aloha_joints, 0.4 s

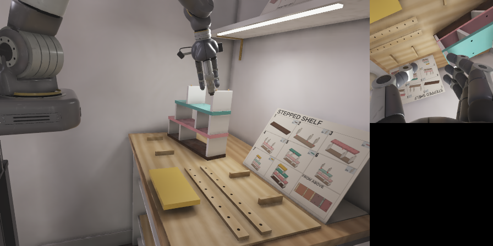R joints 45 22 54 107 -40 52 -52, 632 1 352, 29 2 -96, 49 85 17, 66, tips 0 -46 176, 30 43 178, 0 43 178, -30 44 178. Torso joints 860. Base. Camera 121 -715 419, 48 84 -25, 87 -48 6
[0.786, 0.385, 0.941, 1.871, -0.694, 0.904, -0.905, 0.43, 0.000, -0.046, 0.176, 0.030, 0.043, 0.178, 0.000, 0.043, 0.178, -0.030, 0.044, 0.178, 0.860, 0.000, 0.000, 0.000]

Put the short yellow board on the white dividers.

[0.844, 0.271, 0.859, 2.084, -0.567, 0.793, -0.577, 0.56, 0.000, -0.058, 0.176, 0.030, 0.055, 0.178, 0.000, 0.055, 0.179, -0.030, 0.055, 0.178, 0.860, 0.000, 0.000, 0.000]
